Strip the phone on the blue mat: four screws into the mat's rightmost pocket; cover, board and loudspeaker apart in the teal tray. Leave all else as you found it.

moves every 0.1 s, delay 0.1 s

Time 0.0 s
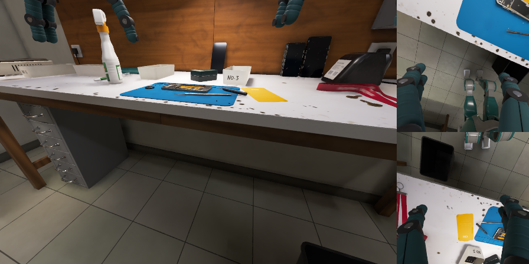C528 R543487307499600500400499500126t500425646i512574647m488574647e614440285 L452490327500600500600500500126t500575645i512426647m488426647e387445292 E499528

hold
R500498500 L500498500
R500493500e499501502 L500493500e500501502
R500487500e499499503 L500486500e501498502
R500482500501500500500e498494503 L500481500e502492501
R500477500e498489502 L500477500501500500500e502487500
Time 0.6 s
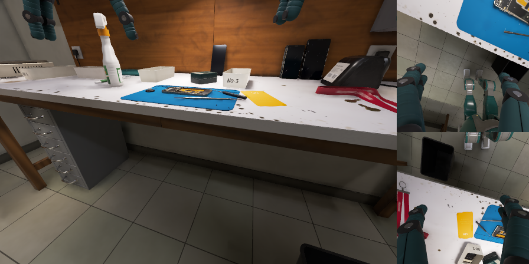C528 R546487305499600501400499499126t500425646i512574647m488574647e617444285 L455490324500600500600500501126t500575645i512426647m488426647e390448289 E499528

R500472500e497484501 L500472500e503484500
R500473500e497483500 L500473499e503482500
R500478500e498485500 L500478500e503484499
R500479500e498484499 L500480500e503482498
R500477500501500500500e498481498 L500477500e502479497
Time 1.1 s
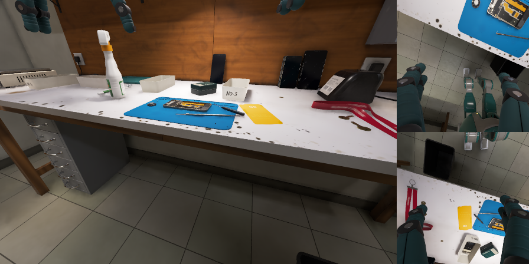C528 R546487307499600501400499499126t500425646i512574647m488574647e616450287 L455490326500600501600500500126t500575645i512426647m488426647e391454291 E499528

R500477499e498479497 L500476500501500500500e503478497
R500478499e498479496 L500477500e502479496
R500476500e498479496 L500477499e503478496
R500478500e498480495 L500479500e503478495
R500479499e498479494 L500478500e503477494
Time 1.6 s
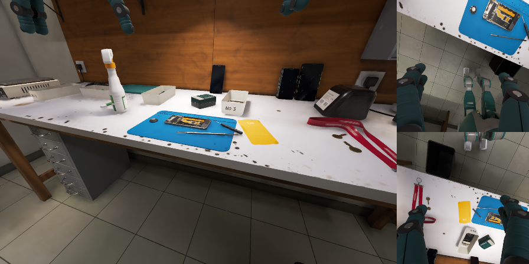C529 R543480303499600502400499500126t500425646i512574647m488574647e612445281 L452483323500600502600500500126t500575645i512426647m488426647e390448286 E499528

R500479499e498478493 L500478500e503476493
R500481500e498481493 L500481499e503479493
R500484500e497484493 L500484500e504481493
R500485501e497485492 L500485500e505482492
R500490501e496487490 L500491501e506484490
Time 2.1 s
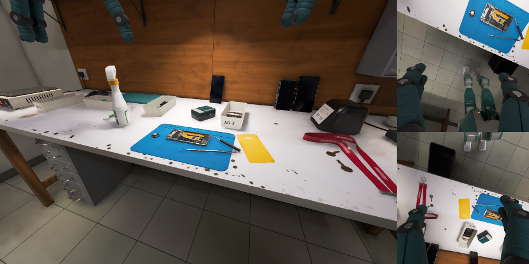C528 R541491301499600502400499499126t500425646i512574647m488574647e609456276 L450494320500600502600500501126t500575645i512426647m488426647e389458279 E499528

R500497501499500500500e496495493 L500498501499500500500e505491493
R500502501498500500500e498502498 L499503501
Re499506502 L499507500
L500499501500500500500
hold
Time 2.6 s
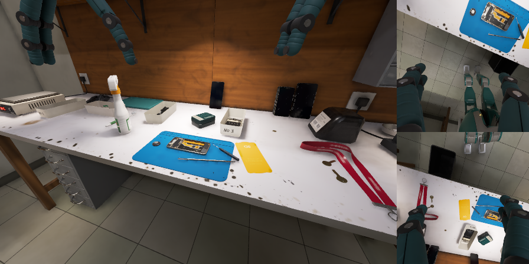C528 R544497306499600500400499499126t500425646i512574647m488574647e611461279 L453501325500600500600500501126t500575645i512426647m488426647e395461281 E499528

hold
hold
E500502
E500503
hold
hold
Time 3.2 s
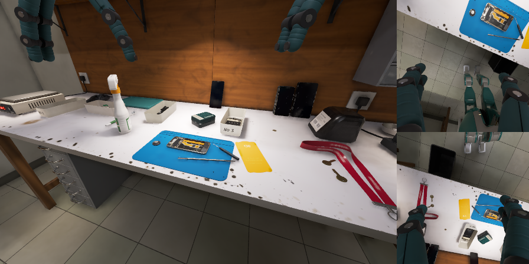C528 R544497306499600500400499499126t500425646i512574647m488574647e611461279 L453501325500600500600500501126t500575645i512426647m488426647e395460281 E499528

hold
R500500500
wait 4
B503503497
B508508492
L499500501 B513514488
B518519484
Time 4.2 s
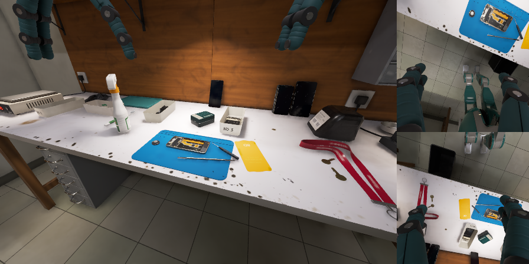C528 R544497307499600500400499499126t500425646i512574647m488574647e610461280 L453500326500600500600500501126t500575645i512426647m488426647e394460282 E499529

B523523480
B527527476
B529530473
B532532471
B534534469
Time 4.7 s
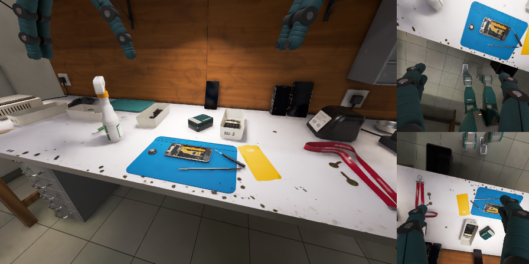C529 R544495304499600500400499499126t500425646i512574647m488574647e610459276 L453499323500600500600500501126t500575645i512426647m488426647e394459279 E499529

B535535468
B535535468
B535535468
B534534469
B532532471
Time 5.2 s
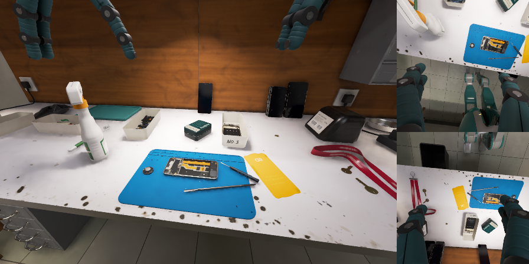C529 R542495303499600500400499501126t500425646i512574647m488574647e609459274 L452498324500600500600500498126t500575645i512426647m488426647e393459281 E499529

B529530474
B525526477
B522522480
B518518483
B513514487
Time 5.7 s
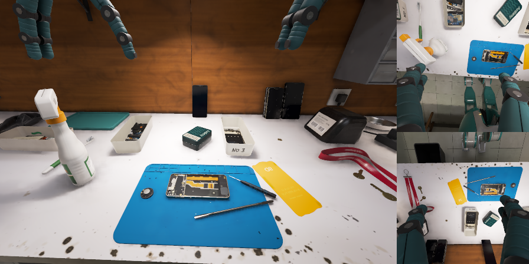C528 R544494302499600500400499498126t500425646i512574647m488574647e612458275 L453498319500600500600500502126t500575645i512426647m488426647e396458274 E499529

B508509492
L501499498
hold
hold
hold
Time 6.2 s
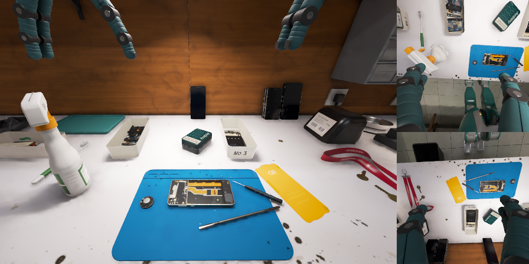C529 R542494303499600500400499500126t500425646i512574647m488574647e609458275 L452498322500600500600500500126t500575645i512426647m488426647e393458278 E499529

hold
hold
hold
hold
hold
hold
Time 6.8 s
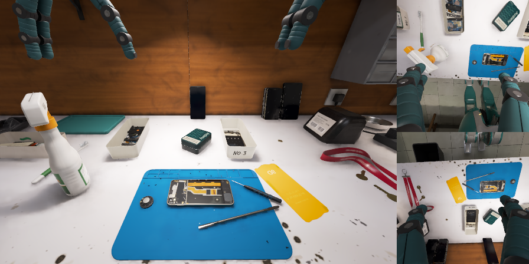C528 R542494303499600500400499500126t500425646i512574647m488574647e609458275 L451498322500600500600500500126t500575645i512426647m488426647e393458278 E499529

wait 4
L484499489t500496500i500504500m500504500e484490486
L468499478t500488500i500512500m500512500e469487473
L461498473t500488500i500512500m500512500e465491467
L462501473t500490500i500511500m500511500e468495467
L463499474t500493500i500511500m500511500
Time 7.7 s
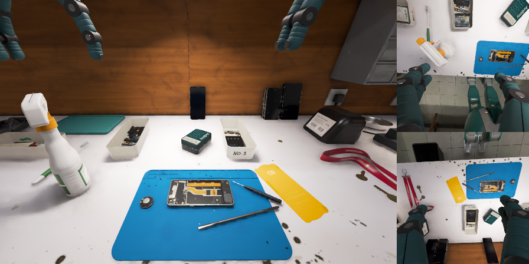C528 R542494303499600500400499500126t500425646i512574647m488574647e609458275 L440498314500600500600500500112t500565646i512436647m488436647e382455269 E499529

L463500474t500494500i500511500m500511500
L463498474t500495500i500511500m500511500
L462499473t500494500i500511500m500511500
L462499474499499500500t500493500i500511500m500511500
L465499476t500492500i500511500m500511500
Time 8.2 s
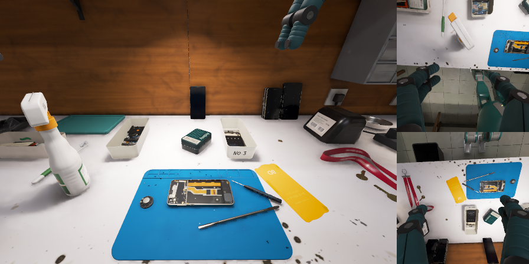C528 R542494303499600500400499500126t500425646i512574647m488574647e609458275 L420497300500600501600500500087t500556646i512452647m488452647e368450247 E499529

L479499485t500491500i500512500m500512500
Lt500491500i500512500m500512500
Lt500491500i500510500m500510500
Lt500491500i500505500m500505500
L500500500t500489500i500504500m500504500
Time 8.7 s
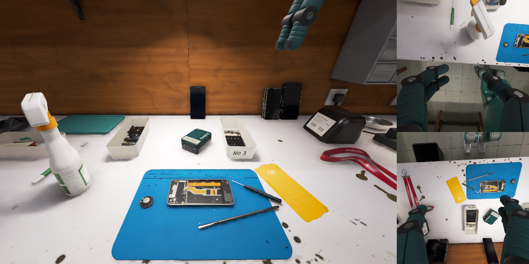C528 R542494303499600500400499500126t500425646i512574647m488574647e609458275 L410497294500600500600500501057t500543646i512469647m488469647e364447235 E499529

Li500501500m500501500
Lt500497499i500504499m500504499
Lt500498499
L500500500
hold
